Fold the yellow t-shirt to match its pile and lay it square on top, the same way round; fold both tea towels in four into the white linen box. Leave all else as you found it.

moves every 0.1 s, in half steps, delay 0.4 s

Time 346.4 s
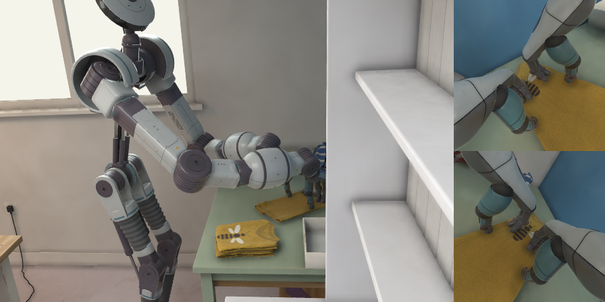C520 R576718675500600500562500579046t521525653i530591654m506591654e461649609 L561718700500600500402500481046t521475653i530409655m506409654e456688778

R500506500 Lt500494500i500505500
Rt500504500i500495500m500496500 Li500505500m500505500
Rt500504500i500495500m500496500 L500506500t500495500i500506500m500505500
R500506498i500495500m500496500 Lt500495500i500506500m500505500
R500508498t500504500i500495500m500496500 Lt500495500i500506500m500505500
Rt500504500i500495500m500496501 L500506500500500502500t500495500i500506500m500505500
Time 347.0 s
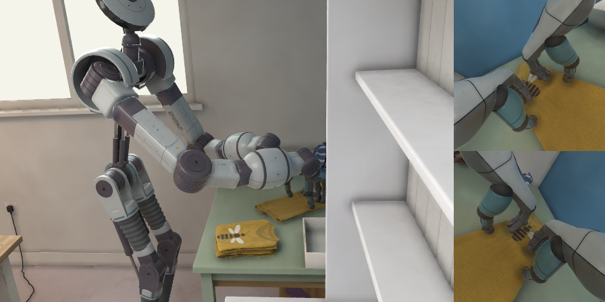C520 R577718675500600500562500579037t521529653i530587655m506587654e461649609 L561719700501600500402500481036t521470654i530413655m506414654e456688778

Rt500504500i500494500m500496501 Lt500494500i500506500m500505500
Rt500504500i500494500m500496500 Lt500494499i500507499m500505500
Rt500504500i500494500m500495500 Lt500494499i500507499m500505500
Rt500505500i500493500m500495500 Lt500494500i500507500m500505500
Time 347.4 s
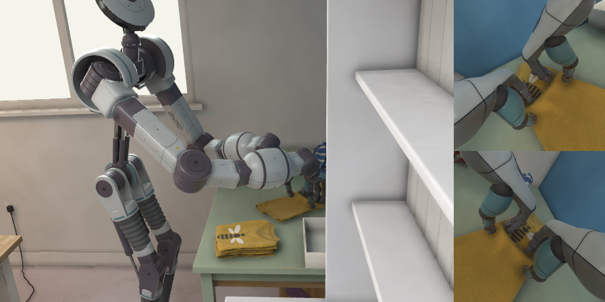C520 R576718675500600500562499579029t521533653i530582655m506583654e460649609 L561719700501600500402500481026t521466654i530419655m506420654e456688778

Rt500505500i500493499m500495500 Lt500496500m500505500
Rt500505500i500492499m500495500 Lt500496500i500507500m500505500
R501506496t500505500i500492499m500495500 Lt500494500i499508499m500505500
Rt500506500m500495500 Li499503499m500505500
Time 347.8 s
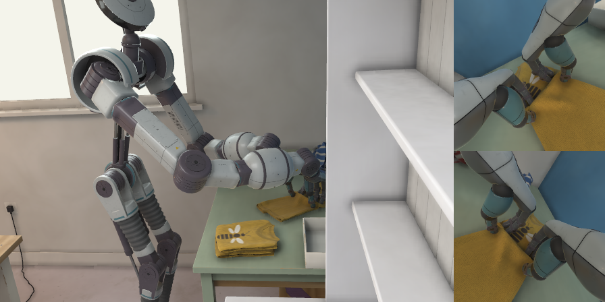C520 R576718675500600501562499579019t521537653i530576655m506577654e460649609 L561719700500600500402500481014t521460653i530426655m506425655e456688778

R502508498t500506500i500493500m500495500 L500506500t500493500m500506500
Rt500506500i500493500m500495500 Lt500492499i500501499m500506500
Rt500507499i500492499m500495500 Lt500496499m500506499
R499508496t500504499m500494500 Lt500491497i500507498m500504498
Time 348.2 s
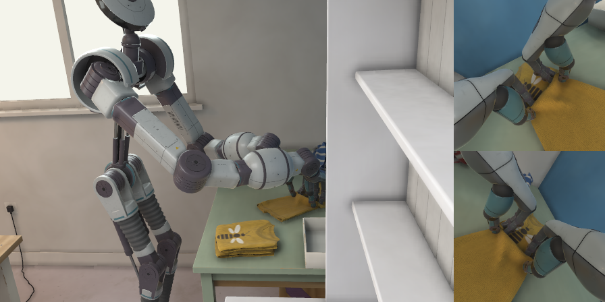C520 R576718675500600500562500579008t521541654i530569655m506571654e460649609 L561719700500600500402500481006t522456654i530430656m506431655e456688778

Rm500494500 Lt501479493i499514495m500507496
Rt500506498i499495498m500498499 Lt503469488i499521492m501510495
R501508496t501517495i499488496m500496497 Lt504465485i499523490m501511494
Rt503528490i498481492m501493495
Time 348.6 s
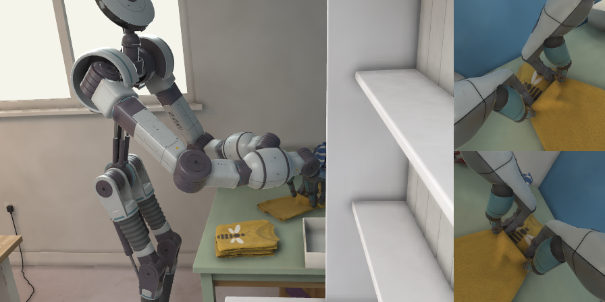C520 R576718675500600500562500579003t521543654i531566656m506567655e461649609 L561718700500600500402500481002t522454654i530429655m506434655e456688778

Rt504535486i498475489m501489494 Li499522491
Rt504535486
L500508502
hold
hold
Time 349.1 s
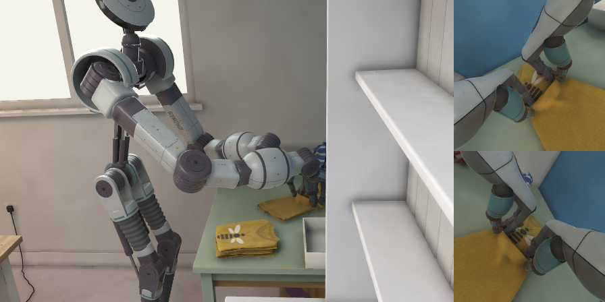C520 R576718675500600500562500579000t521544654i530565655m506565654e460649609 L561719699500600500402500481000t522452654i530431655m506435655e456688778

R502508498
hold
R502510498
hold
R502508498
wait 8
R515492505 L514492509
R529476512 L529474518
R544456521 L545456527
R547446528 L550446532
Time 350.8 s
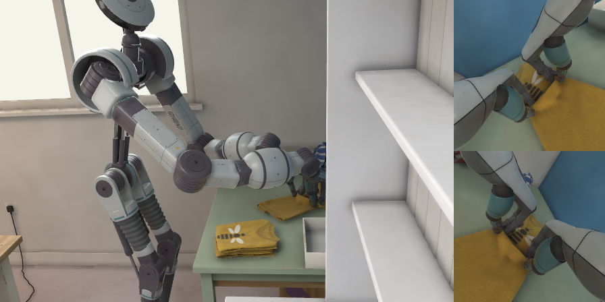C520 R576718675500600500562500579000t521545654i529565656m506565654e461649609 L561719699500600500402500481000t522452654i530431655m506435655e456688778

R548444530 L549442534
R550444530 L549440534
R552442531 L550442532
R554440531 L552442531e549470509
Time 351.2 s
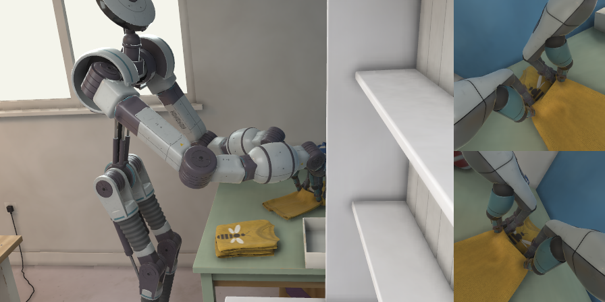C520 R584710679500600500562500579000t521545654i529565656m506565654e467645614 L569710704500600500402500481000t522452654i530431655m506435655e462685778

R552442531 L552440531
R552440531 L551440534502500500500
R548436530 L548438530
R543432525500500498500e535448535 L543432525
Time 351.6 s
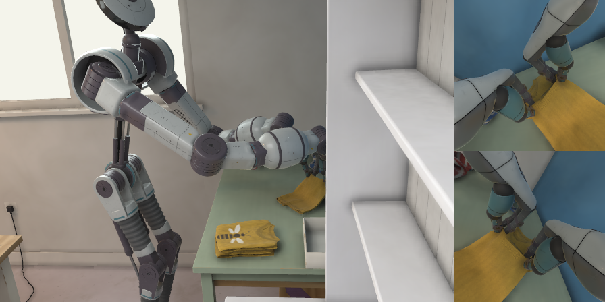C520 R595697686500600501562500579000t521545654i529565656m506565654e477637623 L580698711500600500402500481000t522452654i530431655m506435655e472680780

R523432513502500491500 L522430514505500495500
R500436498505500487500 L498434500508500488500
R464462475511500483500 L462460478511500483500
R437486459513500483500 L438486461513500483500
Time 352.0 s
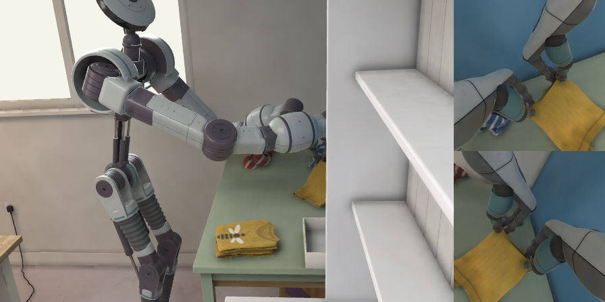C520 R605684692500600501562500579000t521545654i529565656m506564654e486627632 L590684717500600500402500481000t522452654i530431655m506435655e481673780

R423518450513500483500 L426516453513500483500
R424534454513500483500 L428532455511500483500e456530506
R432550460511500485500 L434550462511500485500
R439558465511500485500e417554441 L442558468511500485500t503467486
